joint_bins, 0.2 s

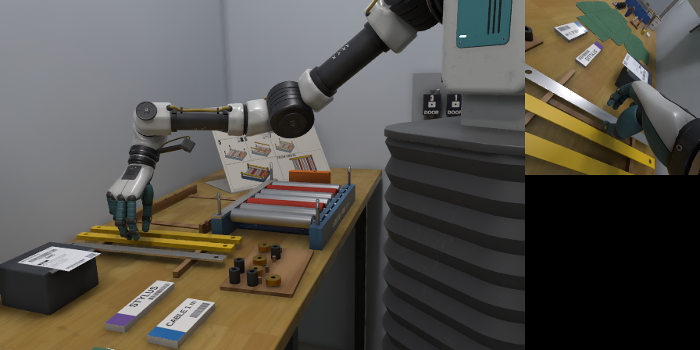R joints 29 41 59 70 -78 -67, 488 -484 61, 1 2 -100, 72 70 2, 32, tips 15 23 124, 24 71 125, 7 70 125, -10 40 66, -22 39 59. Torso joints 409. Base. Camera 672 452 380, -45 -87 -22, -88 47 -4

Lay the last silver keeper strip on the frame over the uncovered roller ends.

130 124 122 125 130 123 86 128 128 128 128 128 128 128 128 128 128 128 128 128 128 128 128 128 128 128
